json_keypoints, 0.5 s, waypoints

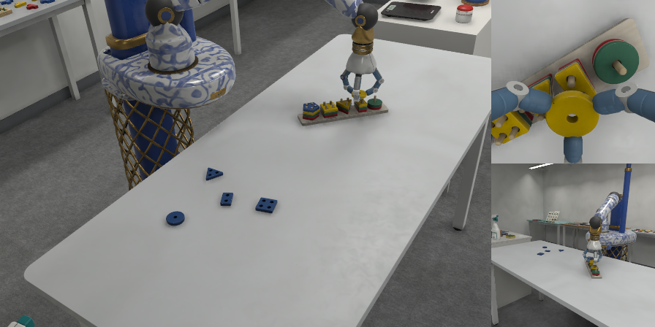R 498 375 61, -1 -1 -100, 100 -4 -1, 40, tips 0 -29 131, 24 13 131, -24 14 131. Base. Camera 1371 -798 833, -64 51 -57, 66 74 -7
{"arm": {"points": [498.2, 376.5, 180.8, 467.5, 376.4, 61.0, 527.7, 373.9, 60.7], "thumb": [0.0, -29.2, 131.5], "index": [24.0, 13.5, 131.1], "middle": [-24.0, 13.9, 131.3]}, "base": [0.0, 0.0, 0.000]}

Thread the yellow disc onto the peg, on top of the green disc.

{"arm": {"points": [525.5, 426.2, 177.3, 502.4, 426.9, 57.4, 547.7, 425.7, 57.3], "thumb": [0.0, -22.9, 129.0], "index": [15.1, 8.8, 127.0], "middle": [-15.9, 9.3, 127.6]}, "base": [-0.7, 0.2, 0.000]}
